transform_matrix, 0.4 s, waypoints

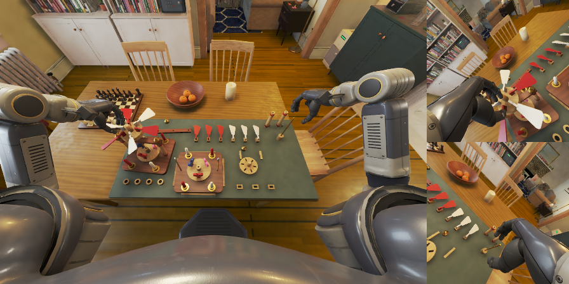R 480 -334 302, -1 1 -100, 97 22 -1, 46, tips 15 16 125, 24 77 125, 6 77 125, -10 40 66, -21 39 60. L 413 339 317, 0 0 -100, -99 17 0, 23, tips 15 -27 125, 24 -66 125, 6 -66 125, -10 -40 66, -21 -39 59. Base. Head 0 58. Camera 102 0 712, 53 0 -85, 0 -100 0
right matrix: -0.223 0.975 -0.009 0.480 0.975 0.223 0.008 -0.334 0.009 -0.007 -1.000 0.302; gripper: 0.046; thumb: 0.015 0.016 0.125; index: 0.024 0.077 0.125; middle: 0.006 0.077 0.125; ring: -0.010 0.040 0.066; little: -0.021 0.039 0.060
left matrix: -0.170 -0.985 -0.004 0.413 -0.986 0.170 0.002 0.339 -0.002 0.004 -1.000 0.317; gripper: 0.023; thumb: 0.015 -0.027 0.125; index: 0.024 -0.066 0.125; middle: 0.006 -0.066 0.125; ring: -0.010 -0.040 0.066; little: -0.021 -0.039 0.059
base: 0.000 0.000 0.000
head: -0.001 1.012

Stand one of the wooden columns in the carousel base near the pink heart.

right matrix: -0.288 0.958 -0.002 0.604 0.958 0.288 0.002 -0.327 0.002 -0.002 -1.000 0.214; little: -0.021 0.039 0.059
left matrix: -0.170 -0.986 -0.003 0.412 -0.986 0.169 0.002 0.339 -0.001 0.003 -1.000 0.317; gripper: 0.024; thumb: 0.015 -0.027 0.124; middle: 0.006 -0.065 0.125; little: -0.021 -0.039 0.060
